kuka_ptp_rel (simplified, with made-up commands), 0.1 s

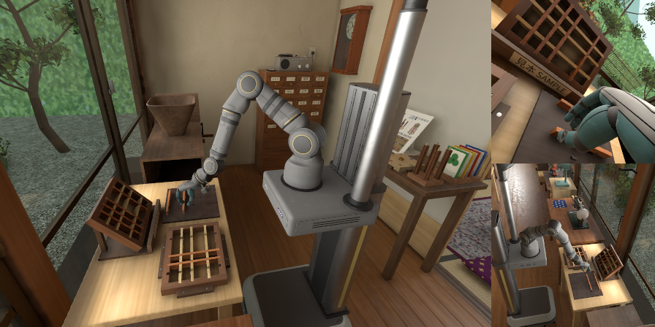R joints 44 48 23 120 15 -30 -30, 484 -143 66, 10 -3 -99, 93 -34 11, 14, tips 13 26 104, 18 53 105, 4 52 105. Torso joints 568. Base. Camera 424 675 649, -20 -87 -45, -98 21 2

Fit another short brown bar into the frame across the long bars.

PTP_REL {A1 5.45, A2 3.77, A3 3.28, A4 -4.02, A5 -8.57, A6 4.65, A7 -0.07}
